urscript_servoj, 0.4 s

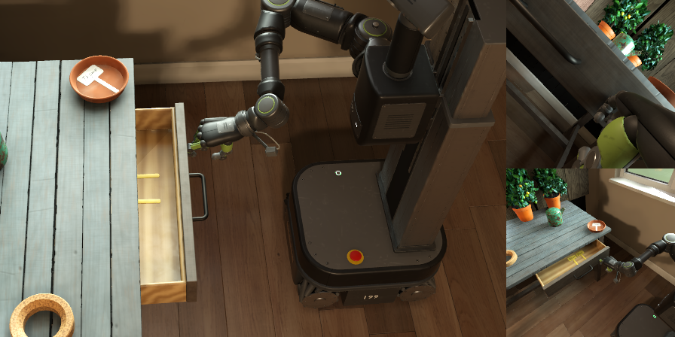R joints 92 37 79 124 26 79 -87, 496 39 -15, 36 2 -93, 93 8 36, 28, tips 18 21 98, 19 79 98, 6 50 70, -12 46 63, -26 44 58. Torso joints 433. Camera 602 1191 1599, -12 -56 -82, -99 11 7
servoj([1.6029, 0.6511, 1.3739, 2.1565, 0.4599, 1.3707, -1.5150])
rq_move(171)
set_thumb([0.018, 0.021, 0.098])
set_index([0.019, 0.079, 0.098])
set_middle([0.006, 0.050, 0.070])
set_ring([-0.012, 0.046, 0.063])
set_little([-0.026, 0.044, 0.058])
set_torso([0.433])

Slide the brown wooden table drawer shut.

servoj([1.5719, 0.5549, 1.2887, 1.8485, 0.1478, 1.1699, -1.4077])
rq_move(169)
set_thumb([0.019, 0.021, 0.098])
set_index([0.019, 0.080, 0.097])
